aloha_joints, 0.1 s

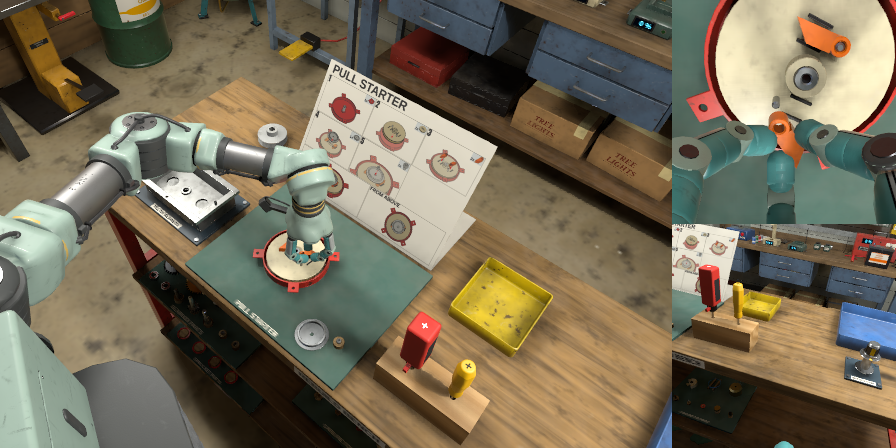R joints -23 36 67 126 -89 88 -131, 314 -410 311, 79 60 -12, 52 -76 -38, 142, tips 0 -82 147, 71 41 147, -71 41 147. L joints 71 52 -80 92 -134 103 78, 513 330 75, 0 0 -100, 32 95 0, 11, tips 0 16 147, 10 -8 145, -9 -8 144. Torso joints 451. Base. Camera 251 -227 950, 31 54 -78, 88 -47 3
[1.243, 0.900, -1.393, 1.601, -2.341, 1.806, 1.368, 0.08, 0.000, 0.016, 0.147, 0.010, -0.008, 0.145, -0.009, -0.008, 0.144, -0.398, 0.626, 1.168, 2.204, -1.556, 1.541, -2.293, 1.00, 0.000, -0.082, 0.147, 0.071, 0.041, 0.147, -0.071, 0.041, 0.147, 0.451, 0.000, 0.000, 0.000]

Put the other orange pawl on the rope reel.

[1.242, 0.900, -1.392, 1.599, -2.337, 1.805, 1.365, 0.00, 0.000, 0.010, 0.144, 0.008, -0.004, 0.143, -0.008, -0.004, 0.143, -0.398, 0.626, 1.168, 2.204, -1.556, 1.541, -2.293, 1.00, 0.000, -0.082, 0.147, 0.071, 0.041, 0.147, -0.071, 0.041, 0.147, 0.451, 0.000, 0.000, 0.000]
